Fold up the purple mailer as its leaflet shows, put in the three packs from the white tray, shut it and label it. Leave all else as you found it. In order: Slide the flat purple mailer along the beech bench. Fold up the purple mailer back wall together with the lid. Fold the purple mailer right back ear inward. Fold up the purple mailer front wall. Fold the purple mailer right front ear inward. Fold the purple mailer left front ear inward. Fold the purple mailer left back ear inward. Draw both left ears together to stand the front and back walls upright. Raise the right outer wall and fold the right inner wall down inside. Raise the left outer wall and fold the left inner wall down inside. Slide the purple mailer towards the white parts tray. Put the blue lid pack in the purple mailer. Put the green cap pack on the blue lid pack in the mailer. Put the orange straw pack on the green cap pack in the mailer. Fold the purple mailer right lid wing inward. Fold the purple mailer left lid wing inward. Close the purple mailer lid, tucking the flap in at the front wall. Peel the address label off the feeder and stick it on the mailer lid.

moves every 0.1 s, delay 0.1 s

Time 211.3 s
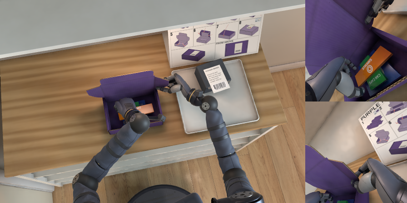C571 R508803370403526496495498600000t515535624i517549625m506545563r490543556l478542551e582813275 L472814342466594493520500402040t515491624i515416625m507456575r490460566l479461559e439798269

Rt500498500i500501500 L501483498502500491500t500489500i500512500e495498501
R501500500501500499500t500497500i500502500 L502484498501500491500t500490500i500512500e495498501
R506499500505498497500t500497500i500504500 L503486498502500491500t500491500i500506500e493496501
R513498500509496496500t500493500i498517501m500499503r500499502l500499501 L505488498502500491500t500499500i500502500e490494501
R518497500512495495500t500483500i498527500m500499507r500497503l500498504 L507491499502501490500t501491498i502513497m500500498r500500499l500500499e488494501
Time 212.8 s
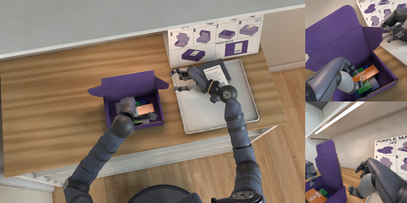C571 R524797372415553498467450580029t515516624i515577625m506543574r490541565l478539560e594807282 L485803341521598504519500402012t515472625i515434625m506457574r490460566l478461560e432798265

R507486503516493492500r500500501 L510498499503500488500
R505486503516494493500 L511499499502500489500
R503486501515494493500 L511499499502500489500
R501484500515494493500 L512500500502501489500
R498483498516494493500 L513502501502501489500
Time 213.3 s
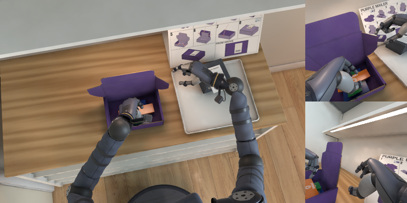C571 R527790374423564505451435558029t515516624i515577625m506543574r490540566l478539560e596803288 L491802341541591507518500402012t515472625i515434625m506457574r490460566l478461560e434803260

R496483497516493493500 L514504501502500488500e499505491
R495483497516493492500 L515504502503500488500e493502492
R495482497515494492500 L515505502502500489500e498503492
R495482497515494493500 L516505502502501489500e506507491
R496482497516493493500 L517505501502501489500e508509490
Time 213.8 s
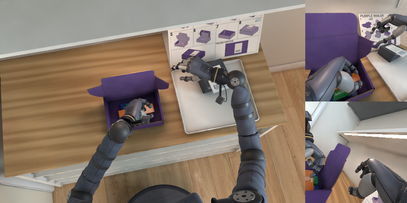C571 R526781373431571517436430532029t515516624i515577625m506543574r490540566l478539560e597798293 L499803342559580510518500402012t515472625i515434625m506457574r490460566l478461560e434806255

R495483497516493493500 L517506502502500488500e503506491
R494484497515494493500 L516505502502500488500e498502494
R493486496515494493500 L514505502502500490500e500503494
R490491495516494493500 L509503501501500494500
R487495494516493493500 L504501500501500497500
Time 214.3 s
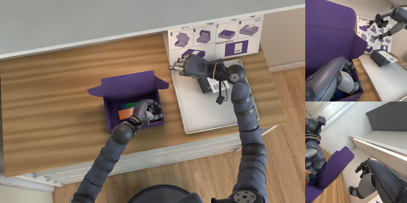C571 R523772372438573530424435504029t515516624i515577625m506543574r490540566l478539560e597794299 L509805343574566512517500401012t515472625i515434625m506457574r490460566l478461560e436808252

R484499494516493493500
R483501494515494493500 L499500500500500500500
R488502496509497496500
R496501498503499498500
hold
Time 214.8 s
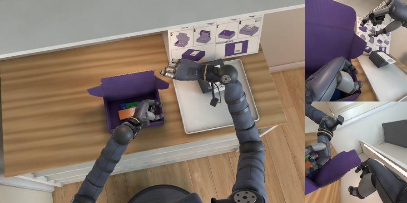C571 R516771370443571542418446480029t515516624i515577625m506543574r490540566l478539560e595793301 L510805343576564513517500401012t515472625i515434625m506457574r490460566l478461560e436809251

hold
hold
hold
R494506493501504501500 L498504499
R489512487502507502500 L496507499
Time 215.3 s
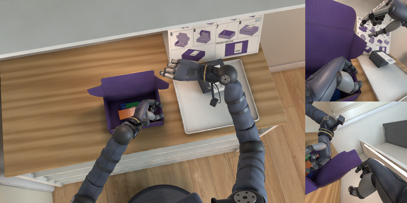C571 R516772370444571543418447480029t515516624i515577625m506543574r490540566l478539560e595793301 L510805343576564513516500401012t515472625i515434625m506457574r490460566l478461560e436809251

R488515488502506502500 L496509498500501500500
R490514494 L499509499
R492514498501501500500 L500510500
R494514501 L501512500t498501500
R496509502 L501512500
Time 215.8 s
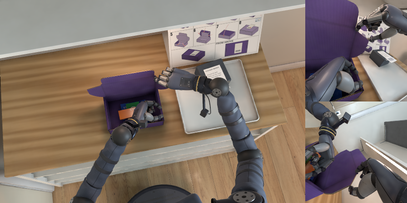C571 R511779366446568549418446484029t515516624i515577625m506543574r490540566l478539560e594799294 L508808342576563513516501401012t518473625i516435625m506457574r490460566l478461560e435809249

R499504502 L501512500t496500500
Lt495500500i498498501
hold
Lt494500499
Li497497500
Lt493500499
R501501503 Li497496500
Lt494501500
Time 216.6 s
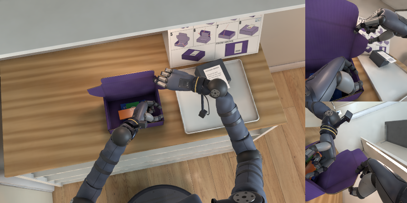C571 R510780366446568549418446484029t515516624i515577625m506543574r490540566l478539560e594800293 L509808342577563513516502401012t517473624i515435625m506457574r490460566l478461560e435810249

R500501503 Lt497497500i500503500m500500499r500500499l501500499
Lt499491498i501508498m500500497r500500497l501500498
Lt499486496i502514496l501500497
R500501501498503501500 Lt499488497i501512497m500500497r500500497
R499500498495509503500 Lt498495499i500509498m500500497r500500497l501500497
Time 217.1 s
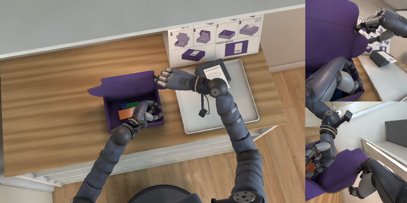C571 R510781366446568549418445485029t515516624i515577625m506543574r490540566l478539560e594800294 L508808343576563513516502401001t518464622i517439624m507456572r490460564l479461557e435809249

R498500495493515504500 Lt498502501i499501500m500500497r500500497
R497499494493517504500 Lt498505502i499498501m500500497r500500497l501499498
R496499494492517505500 Lt498506502i499497501m500500497r500500497l500499498
R496499495491516506500 Lt498507502i499496501r500499498
R496500496491515508500e477516484 Lt497508502i498496501m500500499r500498499
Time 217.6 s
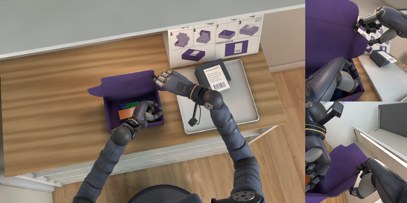C571 R509780364454571553422439514029t515516624i515577625m506543574r490540566l478539560e592805287 L508809343576563513516502401000t518462622i517441624m507456567r490460560l479460554e435810249

R495500497489512510500 Li498495501m500500501r500499501l500500501
R495500497489509512500 Lt497508502m500500503r500500502l500500502
R497500498492508515500 Lr500500503l500500503
R498500498496507517500 Li498495502m500500503
R500500497499506518500t502501500e500509476 Lm500500502r499500502l500500502
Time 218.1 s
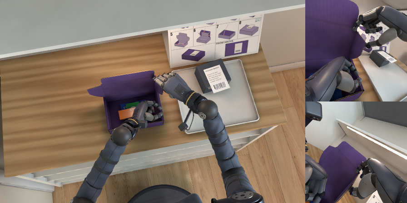C571 R507780362448569551442428539030t514516624i515577625m506543574r490540566l478539560e581812279 L508809343577563513516502401001t518465623i517440623m507456569r491459562l479460556e435810249

R501500497502505518500 Lm500500502
R502501498503504518500 Lt497506501r500501502
R503502500502505518500e500507476 Lm500500501l501501501
R504502501500507518500t503502500e499506479 Lm500500501
R504502501497509517500e492506480
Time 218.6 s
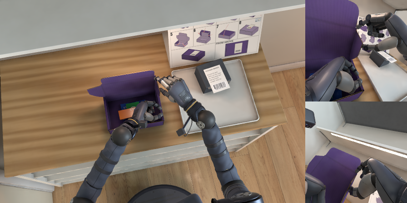C571 R508779361434548558472413541030t514515624i515577625m506543574r490540566l478539560e581817266 L508808343576563513516502401004t518467623i517440624m507457572r490460564l479461558e435809249

R503502502493509515500t503503501e480506480
R502502503489508512500t503503501e470505483
R501502504485506508500e468503490
R500503506482503505500t504502500e475501501
R499503507481499503500e490498513
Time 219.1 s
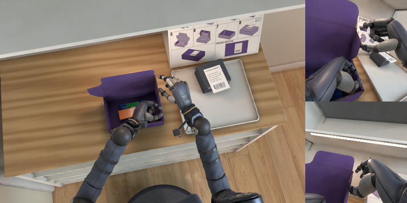C571 R509780362432544559498419558028t514518625i515577625m506543574r490540566l478539560e571819257 L508808343576563513516502401004t518467623i517440624m507457572r490460564l479461558e435809249

R500502507481497502500e507496523
R499503507481495502500t503500500e520493530
R499503507481493502500t503499500e527490533
R499504507481492502500e525488531
R499505506484491503500t503498499e518489526
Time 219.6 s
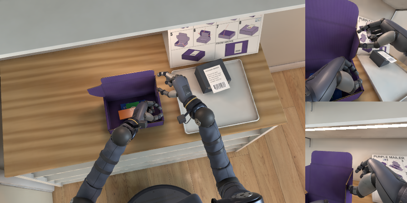C571 R509781364426557535494443582027t515518625i515577625m506543574r490540566l478539560e576816269 L508808343576563513516502401004t518468623i517440624m507457572r490460564l479461558e435810249

R498505505488489505500e516490520
R497504504491486506500t502497500
R496502503495484507500
R496502503497484506500
R497502502496487504500
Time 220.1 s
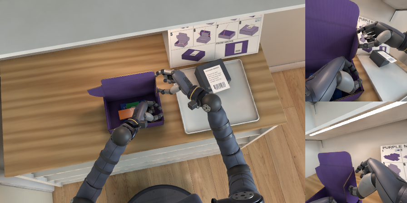C571 R507783364416554506478456587029t516516624i515577625m506543574r490540566l478539560e586810280 L508808343576563513516502401004t518468623i517440624m507457572r490460564l479461558e435809249

R497502502494489503500t501499500
R496502501493490502500
R496502502494492501500
R498501501496496501500
hold
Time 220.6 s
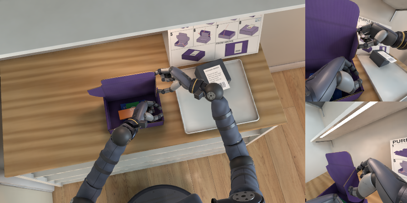C571 R505784364415550485464464586030t516515624i515577625m506543574r490540566l478539560e588806288 L508808343576563513516502401004t518468623i517440624m507457572r490460564l479461558e435809249

hold
Rt501501500
Rt500501501
Rt500503500i500498500
R497502502497501502500t500505500i500496500
R495504502493501504500t500505500i500496500
R493505502492502508500t500505500i500501500
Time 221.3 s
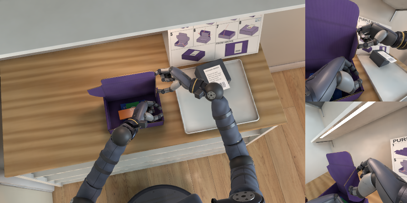C571 R505783364414548484464465587028t515517624i515576625m506543574r490540566l478539560e588806288 L508808343576563513516502401004t518468623i517440624m507457572r490460564l479461558e435809249

R492504502495503511500i500501500
R492504502496504512500t500505500
R493504502496505511500t500505500
R494504502496506508500t500502500i500497500
R495503503496505505500t500506498i501493499m500500498r500500499l500500499
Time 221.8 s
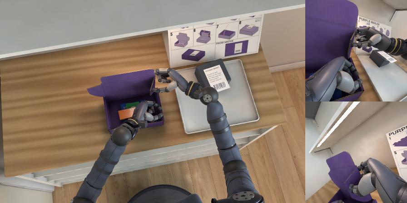C571 R501784364406531485475469592023t515522625i515576625m506543574r490540566l478539560e582810283 L508808343576563513516502401004t518468623i517440624m507457572r490460564l479461558e435809249

R496503504496503502500t501506498i501492499r500500498l500500498
R495503504494502500500t500506499i500493499m500500497r500500497
R495503504492501499500l501500498
R496502504490500498500m500500498
R497503505488500498500t500505499i500496500m500500498r500501498l501501498
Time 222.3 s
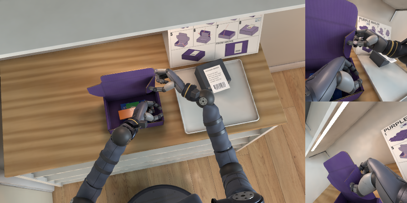C571 R499785366404525488481477596015t515526624i515569625m506543571r490540564l478539558e579811281 L508808343576563513516502401004t518468623i517440624m507457572r490460564l479461558e435809249

R498503505487500497500t500505499
R499502504491500498500t500505499m500500498
Rt500505499i501496499l500500499
R499501501499500500500
Rt500506499i501495499r500500499
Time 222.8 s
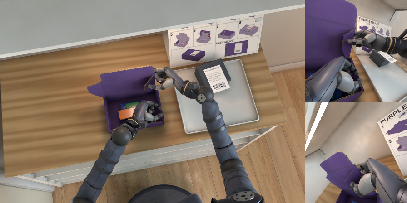C571 R498786367405526483481494598012t515528623i515567625m506543569r490541562l479540556e579809285 L508808343576563513516502401004t518468623i517440624m507457572r490460564l479461558e435810249

R500501501t500507499i500494499
Rt500508499i500493499m500501499r500500498l500500499
Rt501509498i501492498
Rt501510498i501490498
Rt501510497i501490497m500500499r499501499
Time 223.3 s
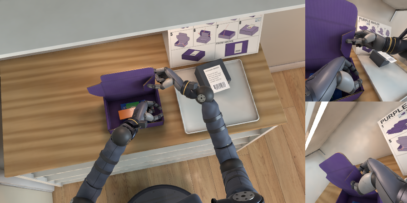C571 R498786367405526483481494598007t515532623i516564624m506544567r490541560l479540554e579809285 L508808343576563513516502401004t518468623i517440624m507457572r490460564l479461558e435810249

Rt501510497i501489497l500501499
Rt501511497i502489497m500500499
Rt501510497i502489497
Rt501511497i502490497
Rt501512496i502489496
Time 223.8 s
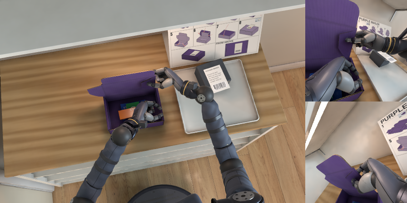C571 R498786367405526483481494598000t516539622i517557623m506544566r490542559l478541553e579809285 L508808343577563513516502401004t518468623i517440624m507457572r490460564l479461558e435810249

Rt501513495i502487495
Rt501514495i501486495
Rt501515494i501485494
Rt501517493i502483493r500500499
Rt502518492i503482492
Rt503519492i504481492
Rt503520491i504480491m500500499
Rt503521490i504479490l501500499
Rt500511496i497488495 Lt497505501i499493501m500500501l500500501
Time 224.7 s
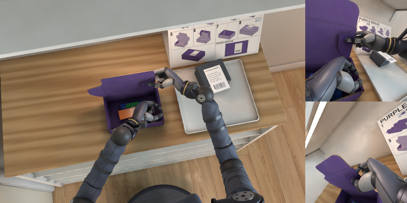C571 R498786367405526483481494598000t517540623i520556624m507544566r490542558l478541553e579809285 L508808343577563513516502401005t518468623i517440624m507457572r490460564l479461558e435810249

R502501501t499500500i500501500m500500501l500500501 Lt497509501i498489501r500500501
R505502500t501499500i501502500m500500501l500500501 Lt497514501i498484501m499500502
R507501500500500499500t500497500i500503500 Lt496516502i498483502r500500501l500500501
R509500501501500496500t500497500i500503500 Lt495516501i498481502
R511500502502501490500t500490500i500507500m500500502r500500502l500500501 Lt494514501i497480503
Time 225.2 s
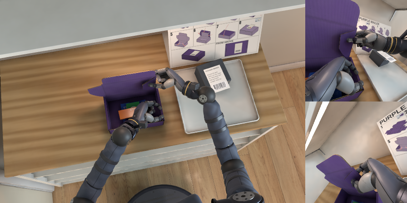C571 R500786366405527483481494598002t516536623i517562625m507544566r490542558l478541553e580809284 L509809342577563513515501401015t519476624i517435623m506457574r490460565l479461559e435810249

R514499502503501486500t499487500i499511500m500499505r500498503l501498503 Lt493513500i497480502
R516498502503501485500t499485500i498512500m500500506r500497504l501499504 Lt492512500i496481501
R518499503502501488500t499491501i498506501m500500505r500498504l500500503 L499507501t492510500i496481501
R520500504501500494500t500498501i499500501m500500503r500500502l500500502 L497499500t492509500i496483500
R520503497500499497500m500500502r500500502l500500502 L490491500499500502500t495504500
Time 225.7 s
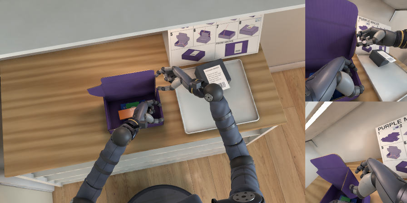C571 R508786367413548487481493598024t515520624i515574625m507544572r490539563l478540557e588805288 L509808342576563513515501401034t515487624i516420626m506457574r490460566l479461560e435810249

R517505484499499497500i500497500r500500502 L482483500501501502500t499497500i498496499
R514505473500500497500r500500502 L472478498505504503500t504477497i503522498m501500498r500500499l500500498
R513506469500500496500i500499500 L464478497509507504500t506462492i506540493m501500497r500500497l501500497
R512506470499499496500r500501501l501499501e515505478 L457479500512508505500t502499500i501503500m500500501r500500501l500500501
R512506472499499496500 L454480501513510506500i499492501m500500502l500500502
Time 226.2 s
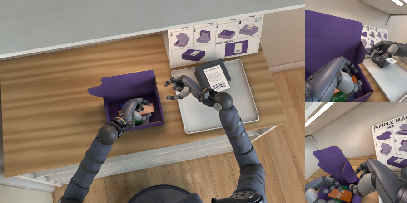C571 R517788356416553486480495598021t515522624i515571626m507544574r490539565l478540559e598806281 L495799342573567513509510401002t515465621i517438622m507457572r490460564l479461558e425805249

R509507473499499496500 L454480502514510507500r500500502l500500502
R504507474500499496500 L457481501514510507500t500509501i499496501
R495508477500499497500 L462483500514511507500
R486510482499499497500 L470486500514511507500
R478511485499499497500 L477489500514510507500
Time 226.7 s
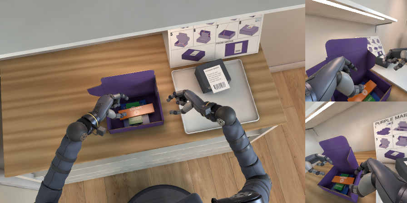C571 R519792343420558485479497598021t515522624i515571626m507544574r490540566l479539560e603808271 L472789342567572518487535407029t515484624i515423626m506457574r490460566l479461560e405793244

R474511487500499497500 L482491500515510506500
R472510488500499497500 L484491499515511507500
R472508490500500497500 L485492499514511507500
R472507493500500498500 L485492499514511507500
R472506495500500498500 L485492499514511507500
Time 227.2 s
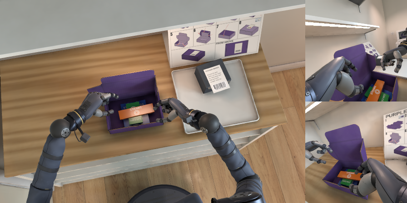C571 R505798336424562483478499598021t515522624i515571626m507544574r490540566l479539560e595812271 L463784342562574525465555424029t515484624i515423626m506457574r490460566l479461560e400789242

R473505496 L485492499515511507500
R473504497 L485492499515510507500
R473504498 L486492499514510507500
R473503499 L486492499514511507500
R473504499 L485492499514511507500
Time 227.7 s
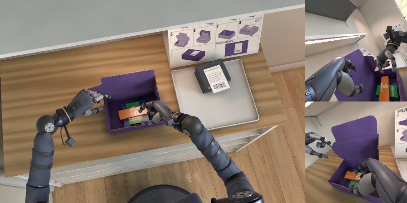C571 R490800335424563483478499598021t515522624i515571626m507544574r490540566l479539560e584814273 L455780342559574533445566449029t515484624i515423626m506457574r490460566l479461560e401789243

R473503498500500499500e486498511 L484493499515510507500
R473504498e493495516 L485492499515510507500
R474504498e494494517 L485492500514510508500
R474504498e492494515 L485492500514511508500
R474504498e491493515 L485492499514511507500
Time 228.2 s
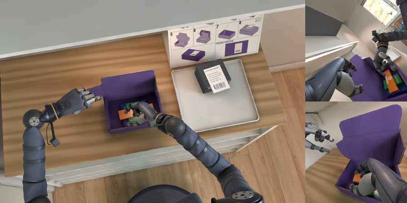C571 R476802334425564483478500597021t515522624i515571626m507544574r490540566l479539560e576813278 L446776342556572542429567479029t515484624i515423626m506457574r490460566l479461560e402787247

R476503499e492492515 L485492499514510507500
R479503499e494492515 L485493501514510507500
R482503499500499500500e494493514 L488494505514510507500
R485504499e494495510 L493496512514511507500
R487503499500500500500e493496508 L499498522514511507500
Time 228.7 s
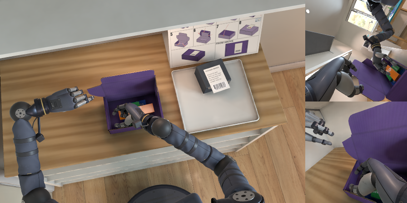C571 R464804333425564482477500597021t515522624i515571626m507544574r490540566l479539560e573809286 L439772344556567550420559511029t515484624i515423626m506457574r490460566l479461560e402783254

R487503500e493496507 L506501534514510507500
R490503500e495496505 L509503531510507506500
L506502516505503503500
L501500503
hold
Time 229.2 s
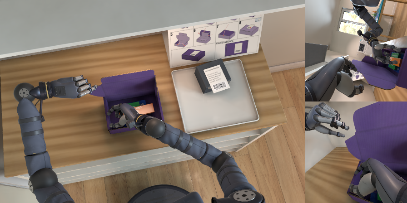C571 R459806333425564483477500597021t515522624i515571626m507544574r490540566l479539560e570807289 L441772356557562553418548531029t515484624i515423626m506457574r490460566l479461560e408775268

L499499499500500500500
hold
hold
hold
hold
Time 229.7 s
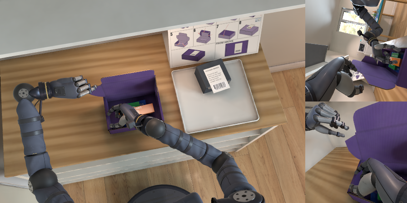C571 R459805333425564483477500597021t515522624i515571626m507544574r490540566l479539560e570807289 L441772356557562553418548531029t515484624i515423626m506457574r490460566l479461560e408775268

R500500498
hold
R500499499
hold
hold
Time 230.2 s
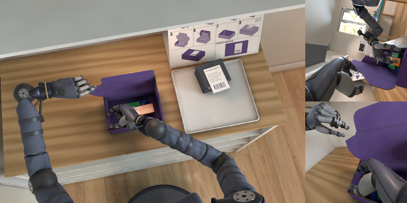C571 R459805333425564483477500597021t515522624i515571626m507544574r490540566l479539560e570807289 L441772356557562553418548531029t515484624i515423626m506457574r490460566l479461560e408775268

R495503500t500503500i500496500 L503506502
R491506500t500505500i500495500 L507512504
R493509500t500501500i500498500 L509515505499500500500
R498510500t501510498i501490498m500500499r500500499l500500499 L508514504
R501511500t500502500i500499500m500500501r500501500 L509514504
